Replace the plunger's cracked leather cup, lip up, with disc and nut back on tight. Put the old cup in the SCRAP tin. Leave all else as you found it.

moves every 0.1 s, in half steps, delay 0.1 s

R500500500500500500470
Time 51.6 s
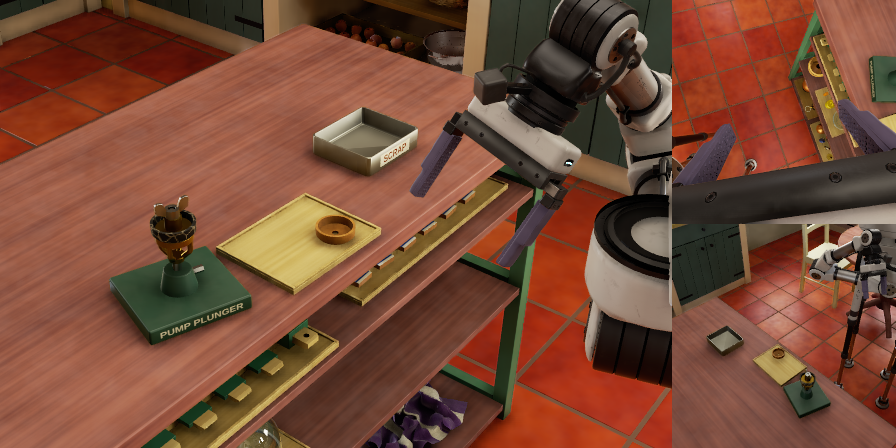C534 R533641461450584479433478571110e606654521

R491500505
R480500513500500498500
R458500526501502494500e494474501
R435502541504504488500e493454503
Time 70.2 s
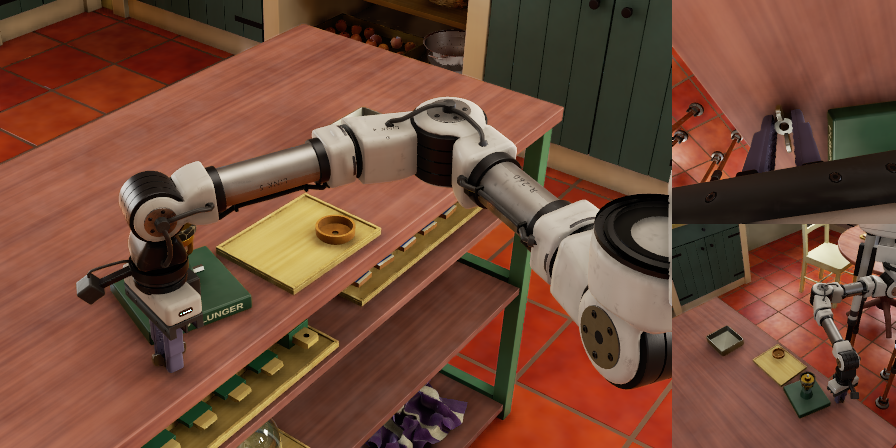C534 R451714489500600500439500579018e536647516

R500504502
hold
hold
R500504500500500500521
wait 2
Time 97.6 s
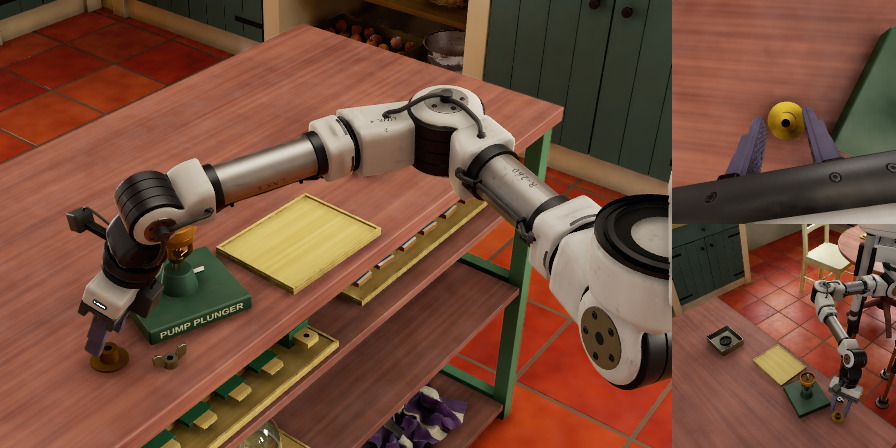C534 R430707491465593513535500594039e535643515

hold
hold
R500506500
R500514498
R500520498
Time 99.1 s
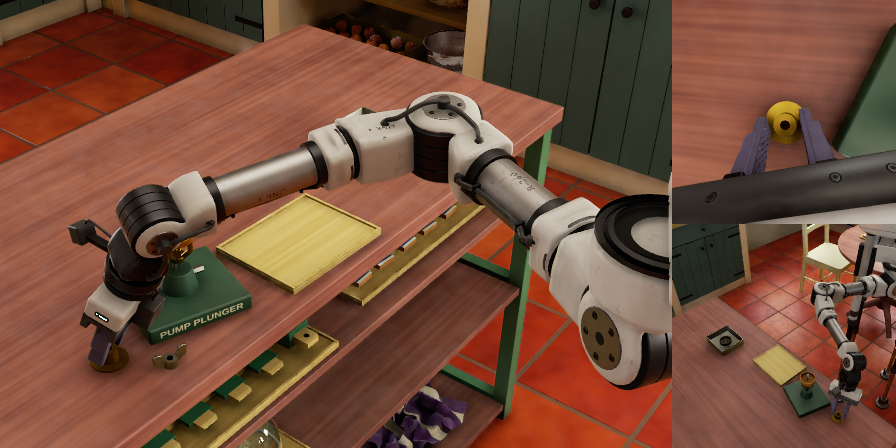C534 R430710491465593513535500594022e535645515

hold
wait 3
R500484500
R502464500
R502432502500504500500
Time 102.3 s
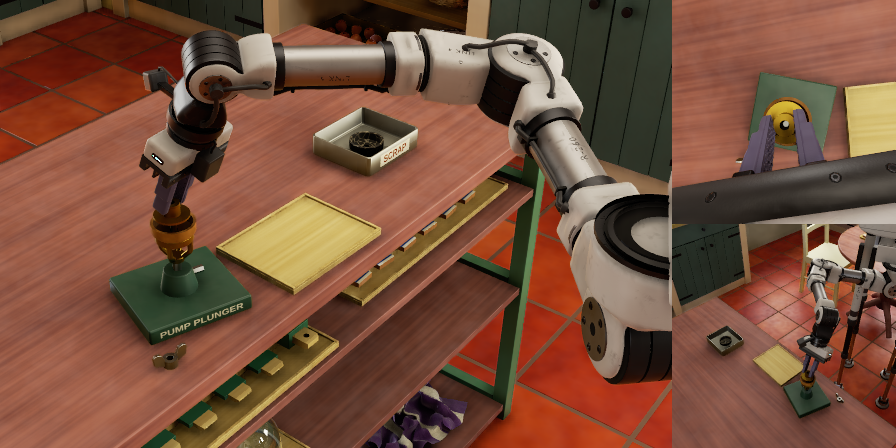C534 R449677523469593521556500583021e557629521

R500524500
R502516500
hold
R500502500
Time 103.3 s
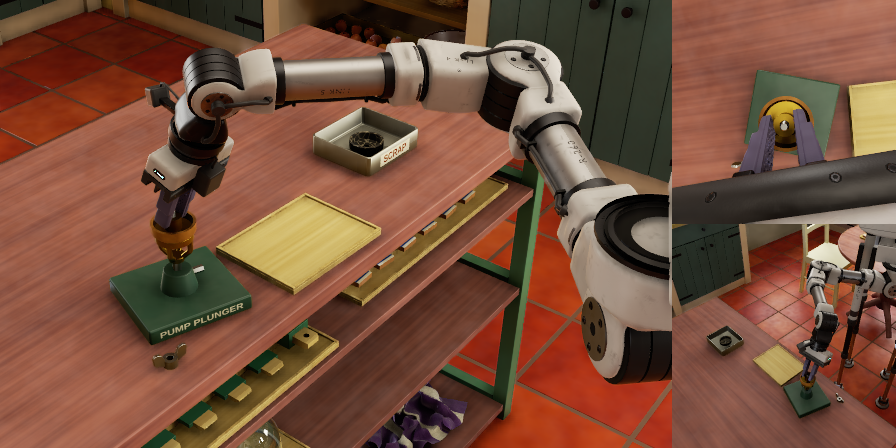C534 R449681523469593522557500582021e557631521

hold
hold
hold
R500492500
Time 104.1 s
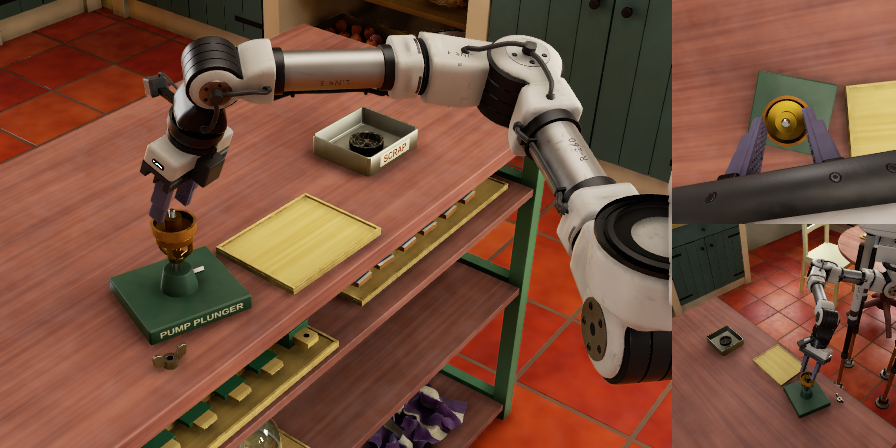C534 R449674522470593521554499584039e556628520

R503468436504466484500
R506482406505450477500
R508500392506438473500
R507528398504430470500
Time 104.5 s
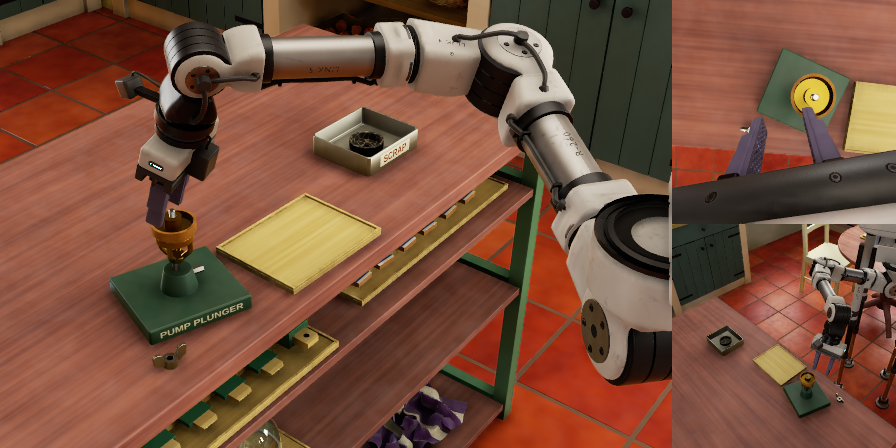C534 R450672503479597514518490598039e550624517

R506558414502426472500e451530491
R505586436498426473500e456552498
R504602456496426475500
R504606472495432477500
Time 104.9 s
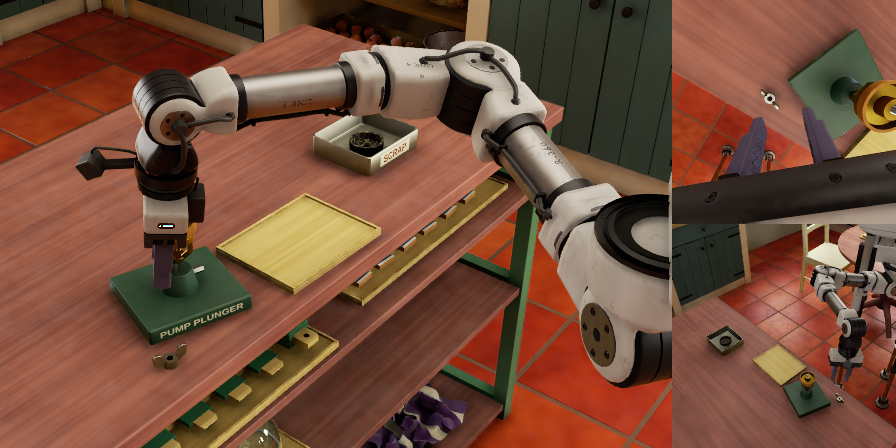C534 R450687492491599506472492596039e541632517

R504602484495440481500
R503586492494454487500
R502562498495470493500
R500536498498486498500
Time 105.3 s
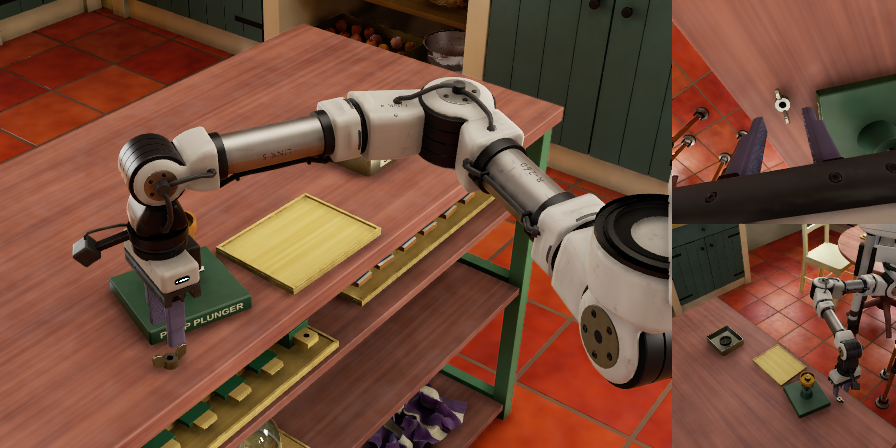C534 R451704489500600500441500581039e537642516

hold
R500504500500498500500
hold
hold
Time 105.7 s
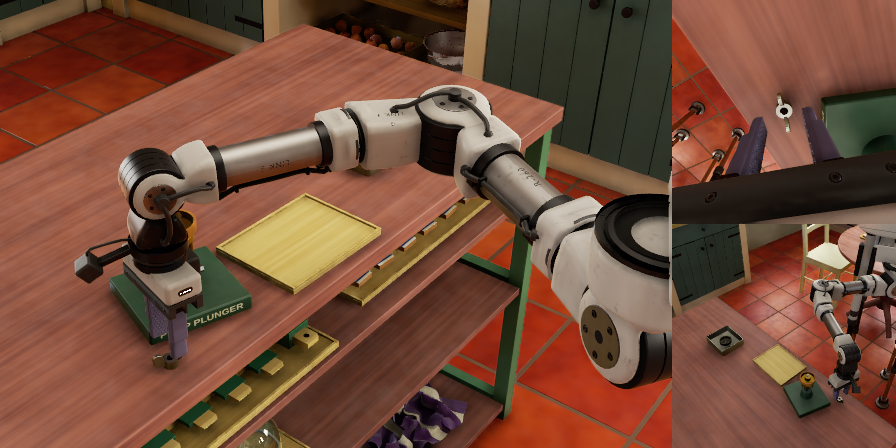C534 R451706489500600500439500579039e537643516

R500508500500500500500
R500518500500498500500
R500528500500496500500
R500534500
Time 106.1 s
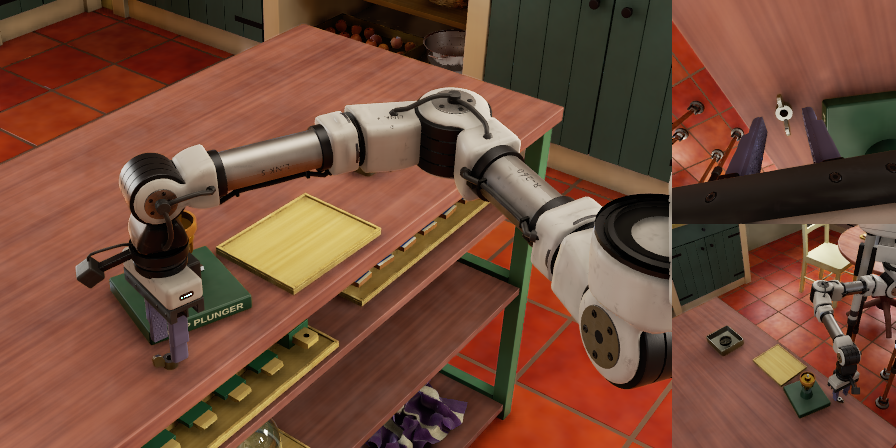C534 R451709489500600500438500578039e537645516

R500530500
R500522500
R500512500
hold
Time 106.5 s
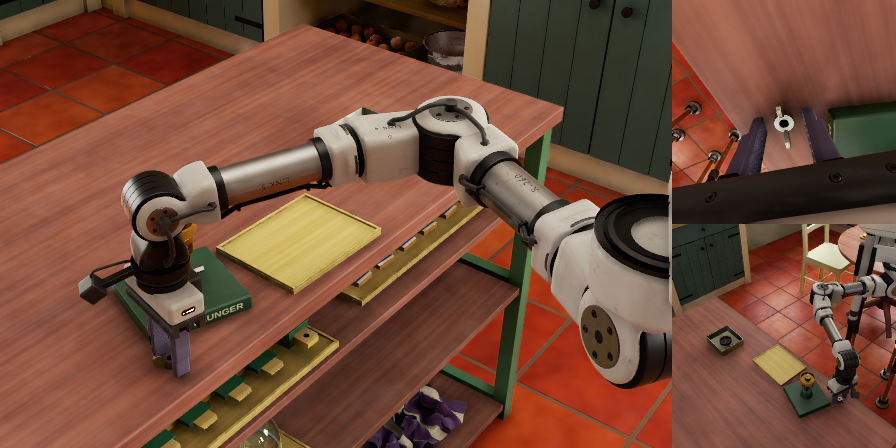C534 R451714489500600500437500578039e537647516

hold
R500498500500500500461
hold
hold
hold
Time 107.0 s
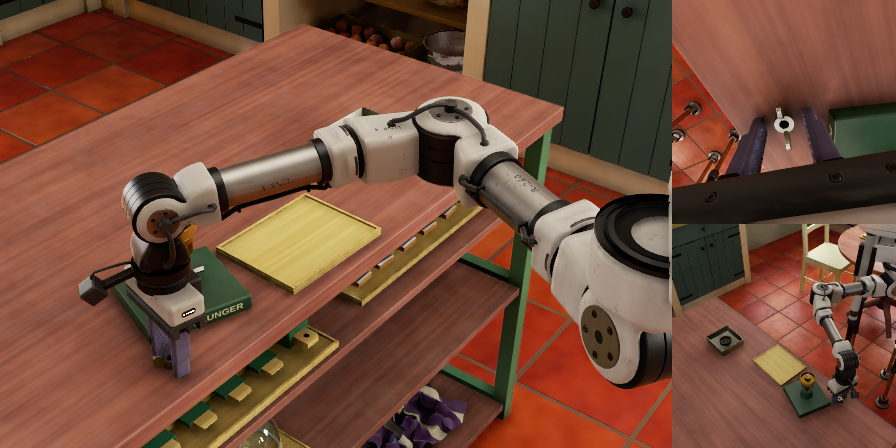C534 R451714489500600500437500578033e537647516

hold
hold
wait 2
R500486500500496500500
R500466500500490500500
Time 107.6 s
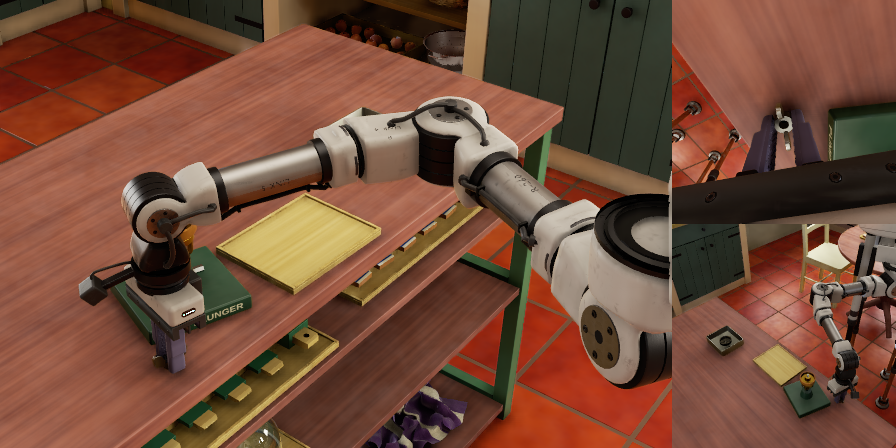C534 R451713489500600500437500577018e537647517

R500436502500476500500
R502414502500460500500
R501396508500442500500
R500390512500432500500
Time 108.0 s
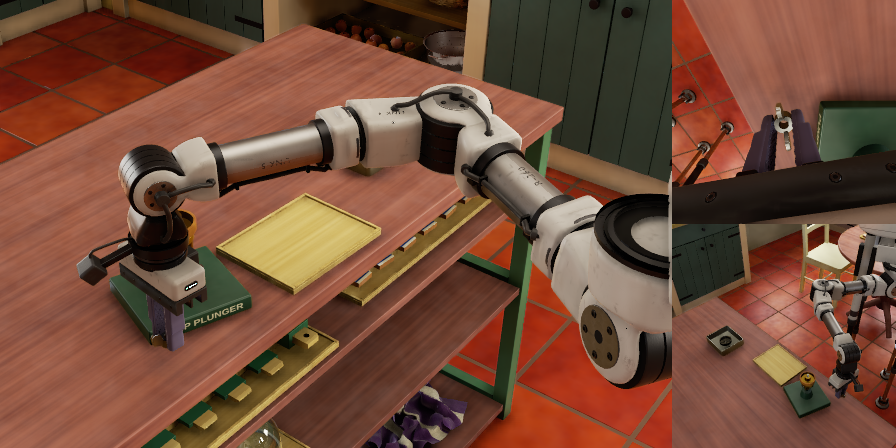C534 R451700489500600500422500563018e538639516

R499388520500426498500
R498392530502422498500
R497404548502420500500
R496422566500420500500
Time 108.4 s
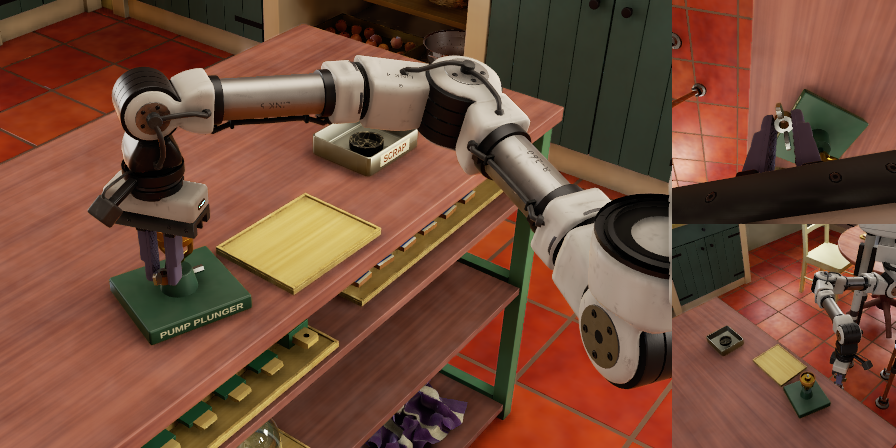C534 R451676496500600500400500509018e538630515

R495452590500424500500
R493482602500428500500
R493510602502438500500
R493526588502450500500
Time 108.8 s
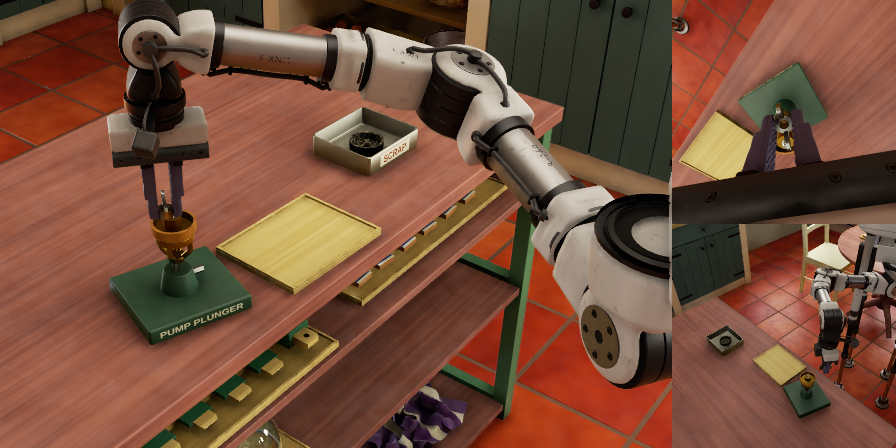C534 R450670513500600499406500465018e538631515

R496532556502468500500
R499530524502482500500
R499518506
hold
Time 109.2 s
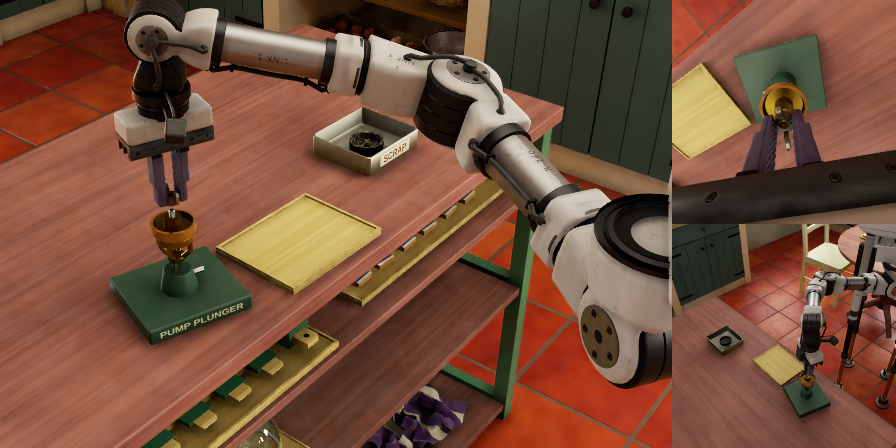C534 R450676523500600500416500446018e538634515

hold
hold
R500502498
R500504498
R500508498
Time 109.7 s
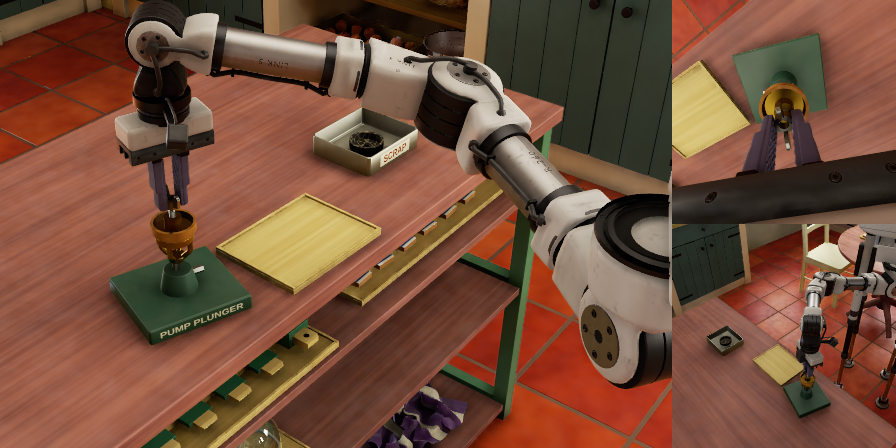C534 R450676523500600500416500446018e538634515

R500510500
R500510500
R500510500500502500500
R500506500500514500500
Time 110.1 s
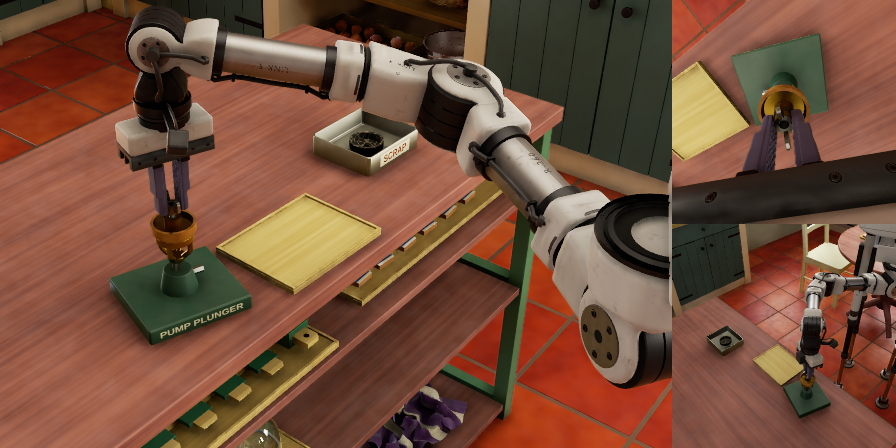C534 R450678523500600500415500447018e538635516

R502502498500532500500
R502502498498558500500
R502502498498578500500
R502502498498588500500
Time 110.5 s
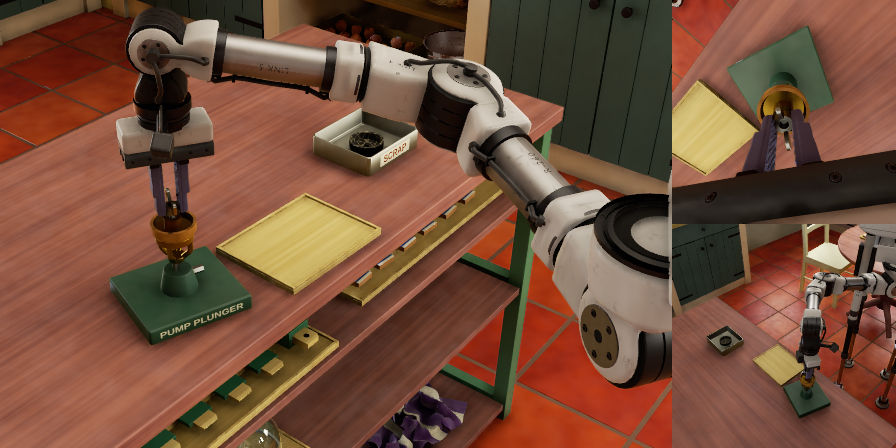C534 R450678523500600501401500487018e539634516

R502502498498592500500
R502502498498592500500
R502502498498588500500
R500502498498572502500
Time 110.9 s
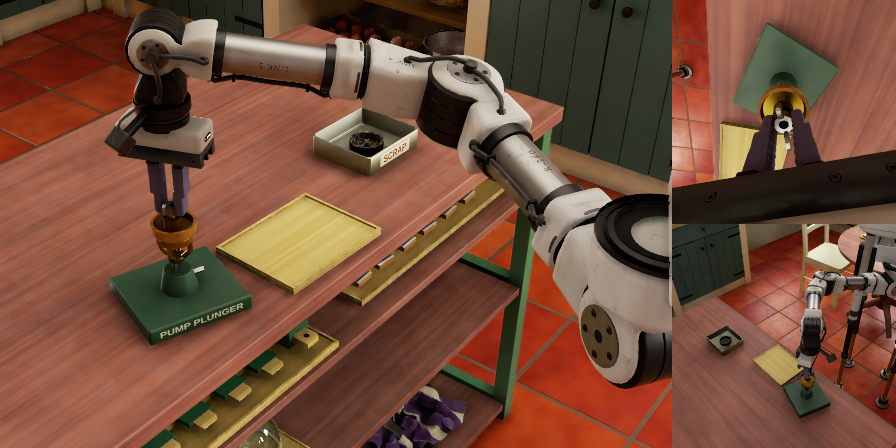C534 R450678523500600501411500546018e539633515

R500502498498552502500
R500502498498528502500
hold
hold
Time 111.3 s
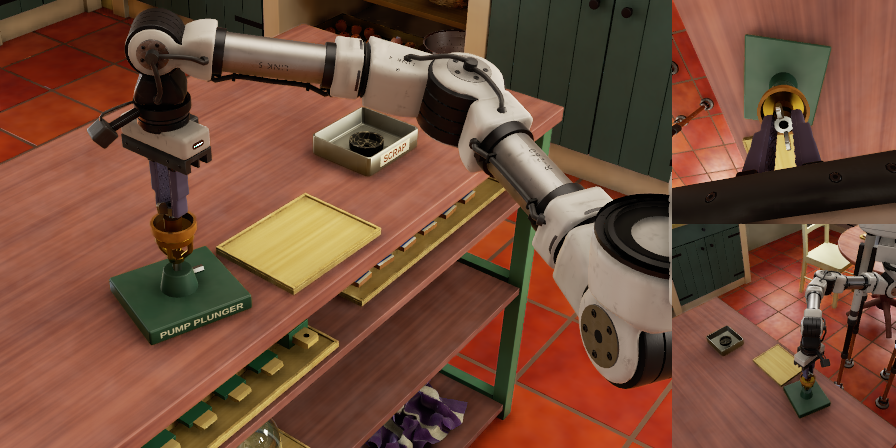C534 R450678523500600501421500561018e539632515

R500502498498500502540
hold
hold
hold
hold
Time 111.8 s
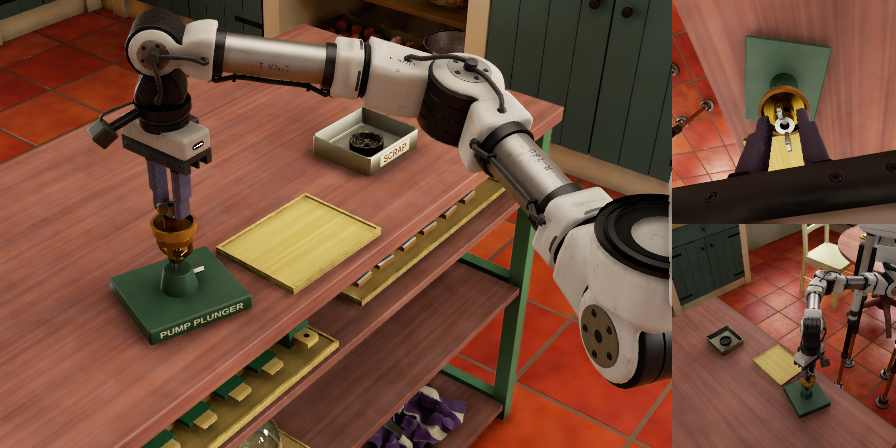C534 R450679522500600500421500561042e539633515

R500500502500500500500
hold
R500500500
R502498500
R506490499
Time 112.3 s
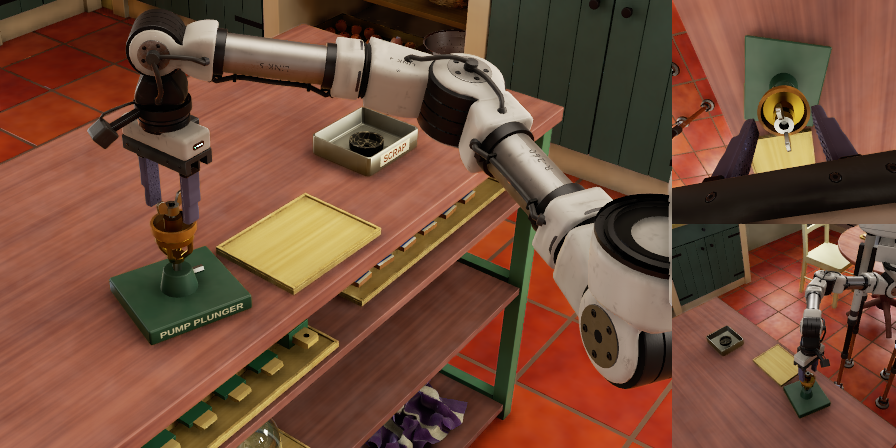C534 R450679523500600500421500561058e539633515

R512484502
R520482505e519496507
R527486510e523502511
R535494507
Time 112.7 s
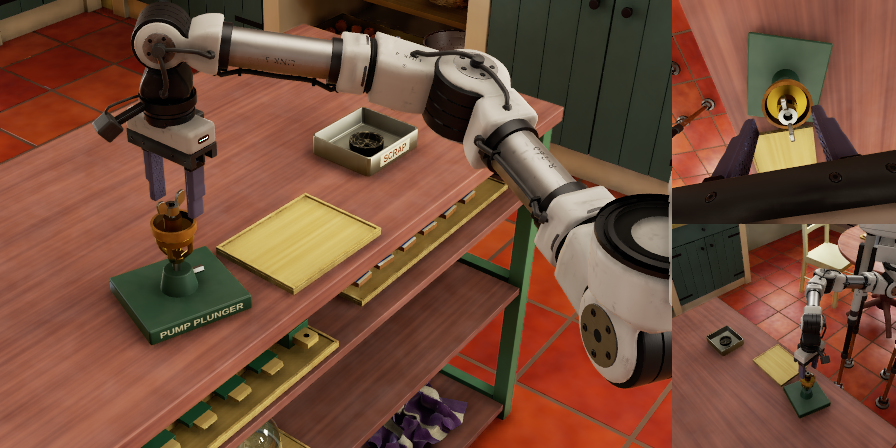C534 R454675523500600500421500561058e542632517

R542498500
R545502482
R539500467
R525500453
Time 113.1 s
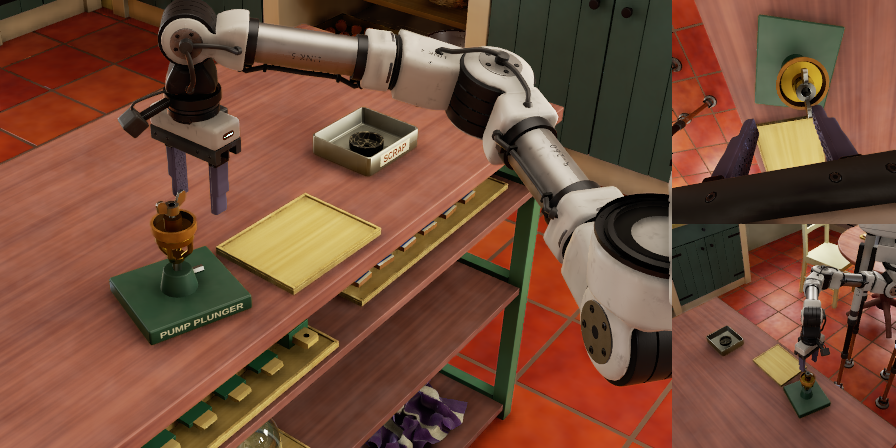C534 R461675522499600500421499561058e551632520

R504500446
R477500450
R457502463
R447500486
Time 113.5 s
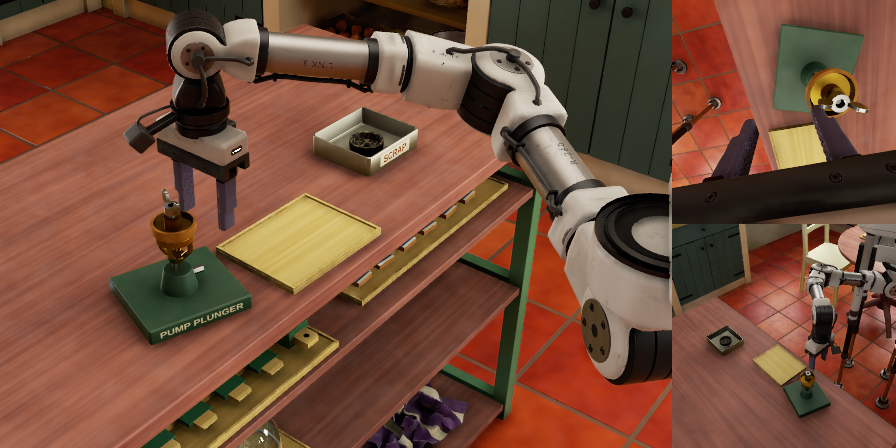C534 R459675512500600500421500561057e547631519

R448500511
R459500534
R473500547
R498500554
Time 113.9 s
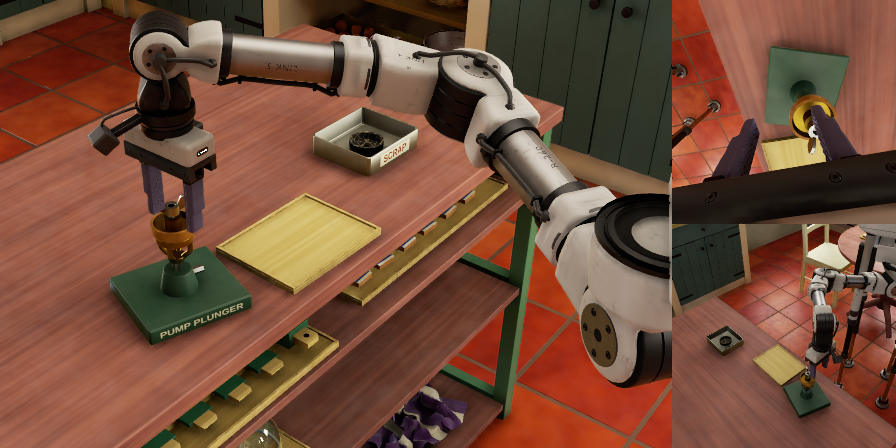C534 R451675516501600500421501561057e539632515

R521502552
R543502537
R554502516
R554500490
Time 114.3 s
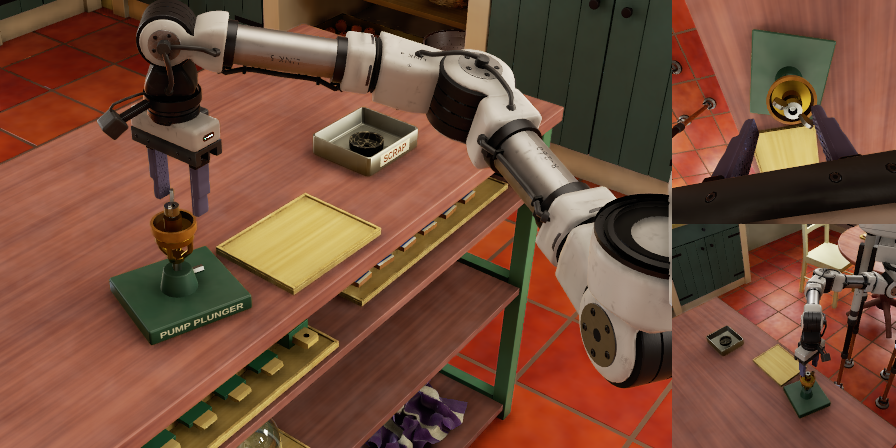C534 R457676523500600500421500561058e546632518

R543500468
R525500453
R502500446
R477500450
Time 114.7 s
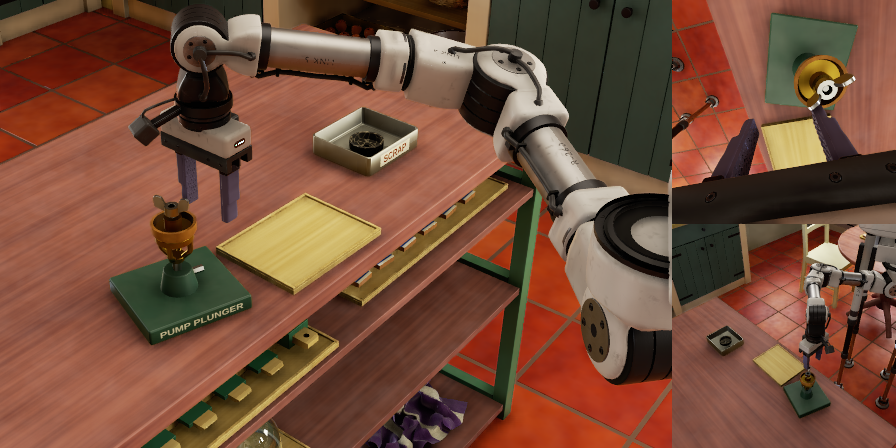C534 R463676517500600500421499561058e552631520

R459500464
R447500486
R446500510
R461500533
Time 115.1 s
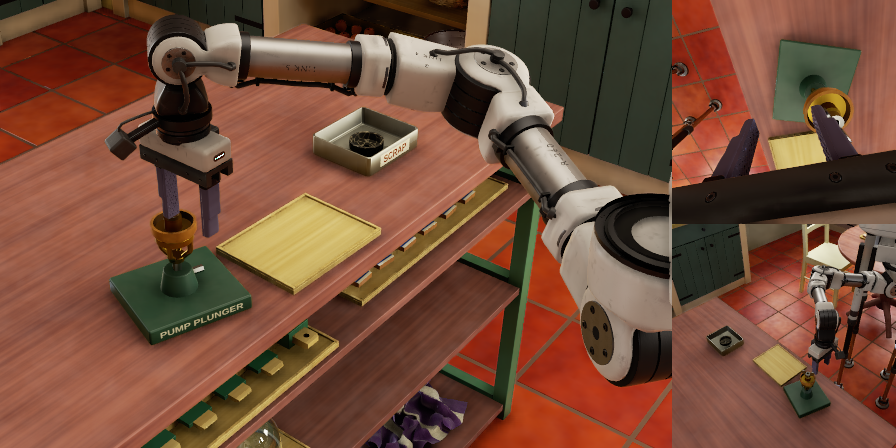C534 R455676512500600500421500561057e542631517

R478500543
R498500544
R509502534
R511500520
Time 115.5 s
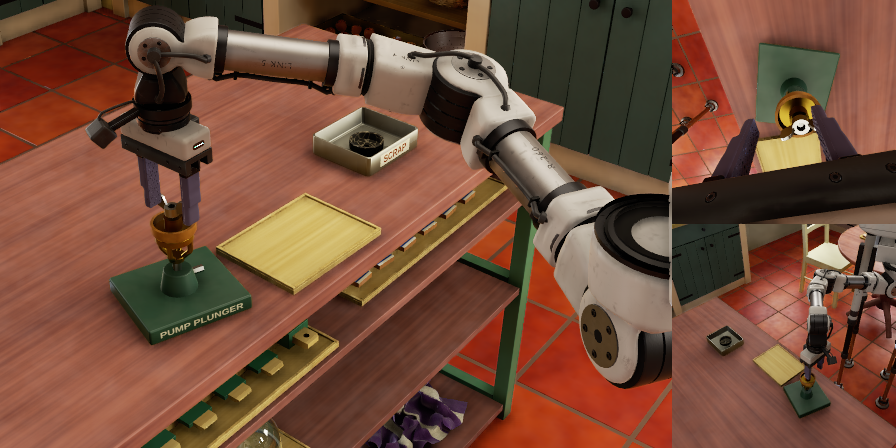C534 R451676519500600500420500560057e540632516

hold
R502500502
hold
hold
R506500511
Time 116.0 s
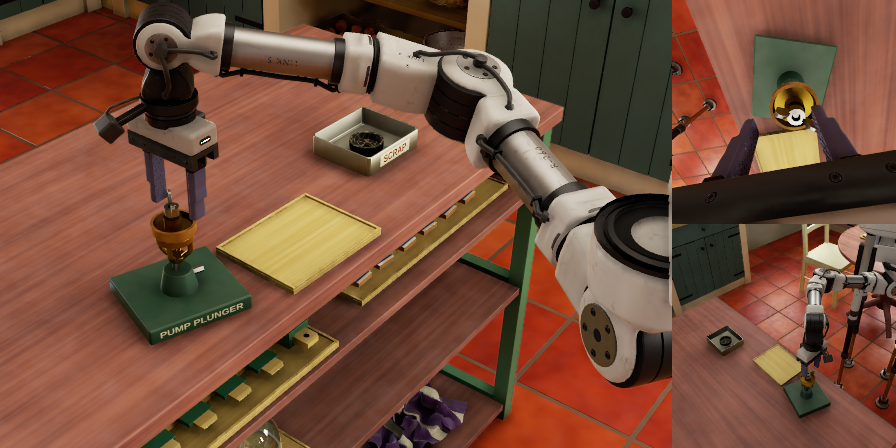C534 R452676521500600500420500561058e541632516

R515500520
R533500521
R548500507
R549500485
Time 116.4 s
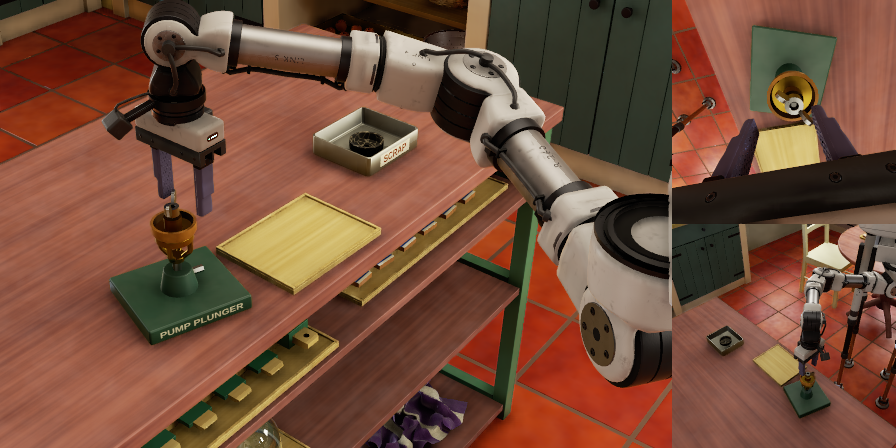C534 R457676523500600500420500561058e547632519

R539500465
R519500450
R498500443
R473500452
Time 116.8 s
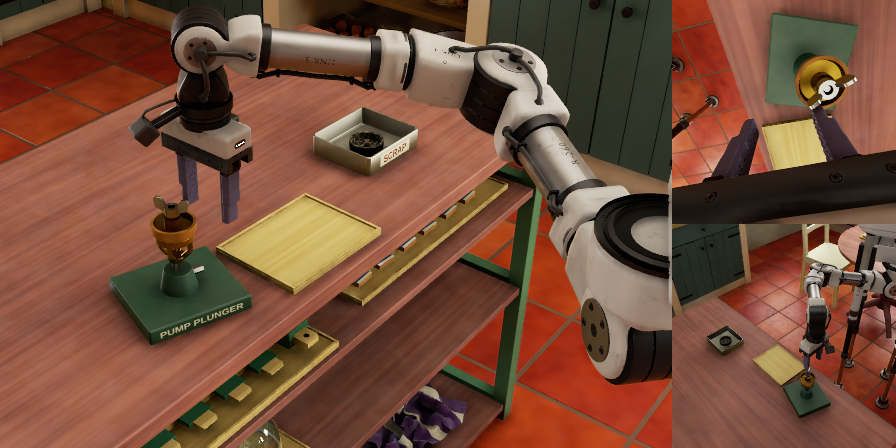C534 R462676515500600500421500561058e551631520

R454500467
R445500490
R447500515
R462500537
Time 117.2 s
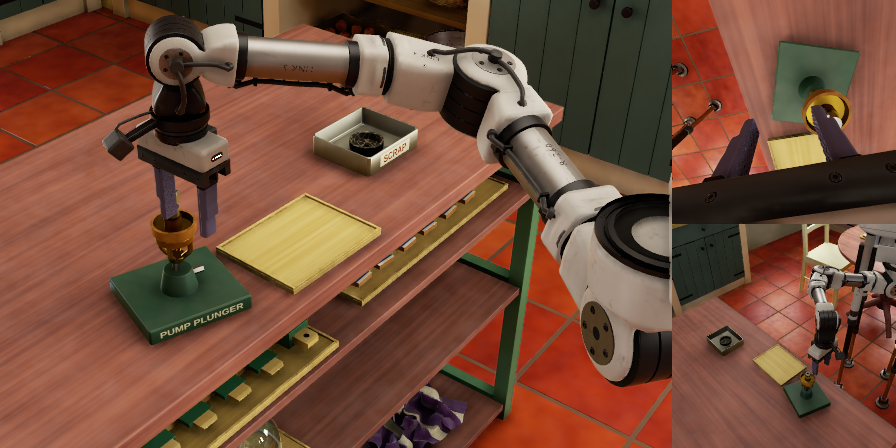C534 R454676512500600500421500561057e542631516

R479502549
R504502555
R527502548
R546500533
